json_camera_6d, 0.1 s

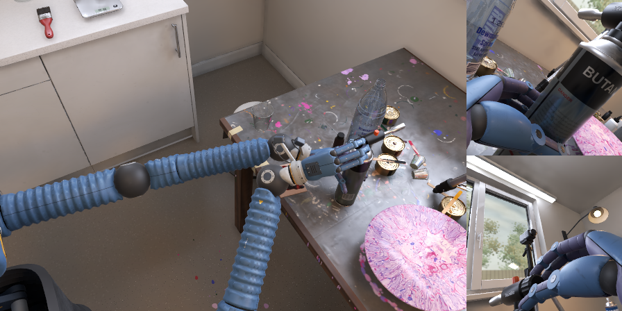R 317 -26 1008, 89 -35 30, 30 -4 -95, 27, tips 15 19 145, 23 62 143, 6 61 143, -10 54 137. L 345 76 1133, 56 72 -42, -83 44 -35, 66, tips 15 0 145, 23 -80 142, 6 -81 142, -11 -84 137. Camera 1033, -1 -63 -78
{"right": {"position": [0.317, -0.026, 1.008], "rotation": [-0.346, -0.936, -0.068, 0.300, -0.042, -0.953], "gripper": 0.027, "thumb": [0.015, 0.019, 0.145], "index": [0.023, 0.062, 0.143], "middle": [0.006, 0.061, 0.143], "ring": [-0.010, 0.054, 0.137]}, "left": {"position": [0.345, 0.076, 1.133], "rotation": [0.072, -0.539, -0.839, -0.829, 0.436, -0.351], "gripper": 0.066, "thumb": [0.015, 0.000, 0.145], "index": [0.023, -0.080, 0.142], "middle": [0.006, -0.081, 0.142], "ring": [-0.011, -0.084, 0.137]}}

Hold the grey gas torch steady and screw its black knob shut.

{"right": {"position": [0.317, -0.026, 1.007], "rotation": [-0.331, -0.937, -0.110, 0.319, -0.001, -0.948], "gripper": 0.013, "thumb": [0.016, 0.049, 0.143], "index": [0.020, 0.040, 0.134], "middle": [0.006, 0.047, 0.137], "ring": [-0.010, 0.053, 0.137]}, "left": {"position": [0.345, 0.076, 1.133], "rotation": [0.072, -0.538, -0.840, -0.830, 0.434, -0.350], "gripper": 0.050, "thumb": [0.016, -0.026, 0.147], "index": [0.022, -0.061, 0.138], "middle": [0.006, -0.070, 0.139], "ring": [-0.011, -0.077, 0.136]}}
